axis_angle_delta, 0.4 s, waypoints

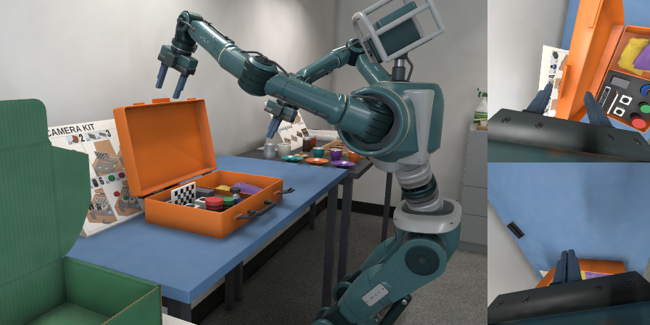R 481 -92 183, 35 18 -92, -94 -2 -35, 1. L 651 288 356, 41 1 -91, -91 -1 -41, 60. Base. Camera -187 1334 417, 47 -86 -21, -88 -48 1

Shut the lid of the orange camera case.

right position: 0.0 0.0 0.0; gripper: 0.5
left position: 0.8 -0.1 -1.6; gripper: 5.2
base: 0.0 0.0 0.0
